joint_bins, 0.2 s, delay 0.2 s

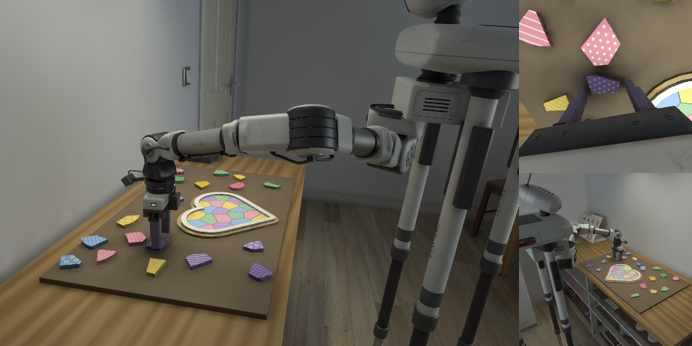R joints -60 106 108 88 73 74 -29, 776 186 861, -1 1 -100, 11 -99 -1, 69. Torso joints 609. Base. Camera 440 975 1332, 12 -94 -33, -99 -16 7

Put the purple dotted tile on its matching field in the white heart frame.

128 127 129 128 129 127 127 117 128 128 128 128
